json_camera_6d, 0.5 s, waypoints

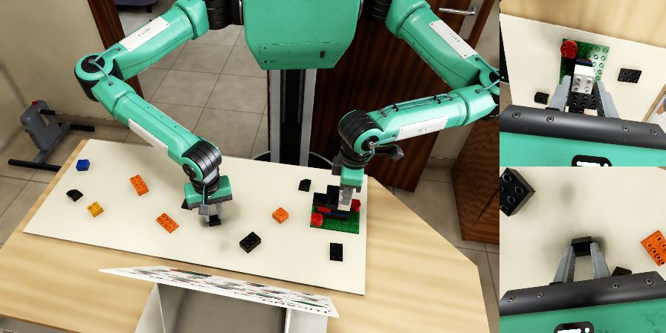R -97 129 1020, 6 69 73, -97 21 -12, 24. L 244 68 966, 5 68 73, -21 72 -66, 37. Base. Camera 877, -5 -68 -73
{"right": {"position": [-0.097, 0.129, 1.020], "rotation": [0.234, 0.698, -0.677, -0.971, 0.209, -0.120], "gripper": 0.024}, "left": {"position": [0.244, 0.068, 0.966], "rotation": [0.977, 0.119, -0.179, -0.209, 0.722, -0.659], "gripper": 0.037}, "base": [0.000, 0.000, 0.000]}

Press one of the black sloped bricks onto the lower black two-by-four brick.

{"right": {"position": [-0.013, 0.094, 0.991], "rotation": [0.535, 0.599, -0.596, -0.843, 0.423, -0.331], "gripper": 0.000}, "left": {"position": [0.266, 0.037, 0.965], "rotation": [0.977, 0.119, -0.179, -0.209, 0.726, -0.656], "gripper": 0.052}, "base": [0.000, 0.000, 0.000]}
